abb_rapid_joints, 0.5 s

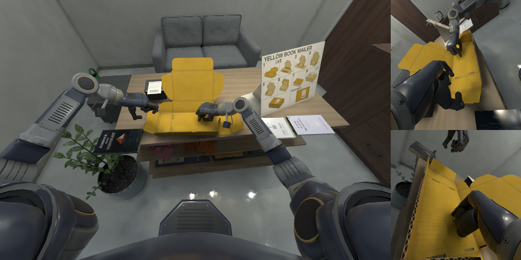R joints 33 44 -59 75 81 -59 -54, 554 -26 13, 13 34 -93, 33 87 36, 0, tips 21 44 80, 17 50 125, 6 44 74, -10 40 66, -22 39 60. L joints 63 72 -76 87 107 -72 -54, 497 213 109, 7 -14 -99, -32 93 -16, 29, tips 16 -17 107, 16 -78 108, 6 -44 75, -10 -40 66, -21 -39 60. Torso joints 502. Base. Head 0 54. Camera 102 -2 553, 58 0 -81, 0 -100 0
T_ROB_R: MoveAbsJ [32.5,44.5,-59.3,75.0,81.3,-58.9,-53.6], vmax, fine, tool0;
T_ROB_R: g_MoveTo 0.0;
T_ROB_R: Set_thumb [21.0,44.4,80.4];
T_ROB_R: Set_index [16.8,50.1,125.2];
T_ROB_R: Set_middle [6.0,43.6,74.1];
T_ROB_R: Set_ring [-10.1,40.1,66.2];
T_ROB_R: Set_little [-22.4,38.6,59.5];
T_ROB_L: MoveAbsJ [62.8,72.1,-76.2,86.8,106.6,-72.1,-53.6], vmax, fine, tool0;
T_ROB_L: g_MoveTo 29.2;
T_ROB_L: Set_thumb [15.8,-16.5,106.9];
T_ROB_L: Set_index [16.0,-78.0,107.7];
T_ROB_L: Set_middle [6.2,-43.5,74.8];
T_ROB_L: Set_ring [-10.0,-39.9,66.2];
T_ROB_L: Set_little [-21.0,-39.1,59.7];
Set_torso [501.7];
Set_base [0.0,0.0,0.0];
Set_head [0.0,54.5];

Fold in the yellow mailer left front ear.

T_ROB_R: MoveAbsJ [31.5,44.2,-59.8,73.1,80.6,-58.1,-54.4], vmax, fine, tool0;
T_ROB_R: Set_thumb [21.1,43.7,80.4];
T_ROB_R: Set_index [14.1,63.6,127.7];
T_ROB_R: Set_middle [6.6,43.1,74.5];
T_ROB_R: Set_ring [-10.5,40.7,66.6];
T_ROB_R: Set_little [-21.8,38.4,60.1];
T_ROB_L: MoveAbsJ [87.1,53.6,-82.5,110.6,102.9,-60.8,-48.8], vmax, fine, tool0;
T_ROB_L: g_MoveTo 29.6;
T_ROB_L: Set_thumb [15.7,-16.6,106.9];
T_ROB_L: Set_index [15.8,-78.2,107.0];
T_ROB_L: Set_middle [6.2,-42.8,74.2];
T_ROB_L: Set_ring [-10.1,-40.0,66.8];
T_ROB_L: Set_little [-20.6,-39.2,59.8];
Set_torso [500.6];
